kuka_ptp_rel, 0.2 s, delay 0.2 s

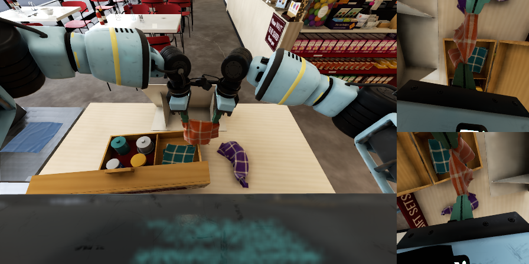R joints 92 25 -80 92 87 -87 -24, 480 -65 230, -1 18 -98, 100 -1 -1, 2. L joints 116 16 -113 87 -72 69 148, 485 47 229, 0 -7 -100, -99 11 -1, 2. Torso joints 504. Base. Head 0 52. Camera 107 -1 623, 62 0 -78, 0 -100 0

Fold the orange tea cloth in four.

R: PTP_REL {A1 -0.02, A2 0.04, A3 0.00, A4 0.11, A5 -0.01, A6 0.01, A7 0.06}
R: GRIP(1.4)
L: PTP_REL {A1 0.00, A2 -0.07, A3 0.01, A4 -0.05, A5 0.01, A6 0.01, A7 0.02}
L: GRIP(0.0)
